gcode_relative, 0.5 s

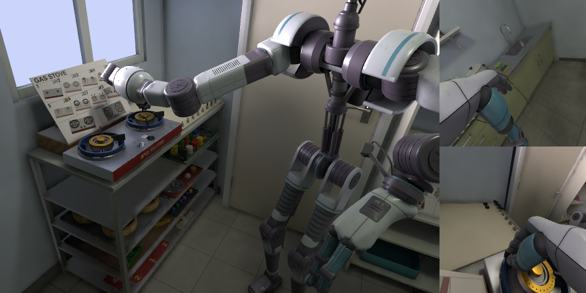R 414 -812 137, -16 -30 -94, -96 27 7, 1, tips 22 47 153, 31 67 155, 6 69 154. L 520 422 292, 0 0 -100, -100 0 0, 119, tips 22 14 152, 30 -130 154, 6 -130 154. Base. Camera 956 575 755, -53 -68 -50, -81 58 7

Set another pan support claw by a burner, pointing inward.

T1 G91 G1 X-0.7 Y-0.6 Z-11.2 A0.0 B0.0 C0.0 S0.0
T1 M100 (thumb) -0.9 -10.4 4.7
T1 M100 (index) 1.0 6.4 3.5
T1 M100 (middle) -0.3 3.8 1.8
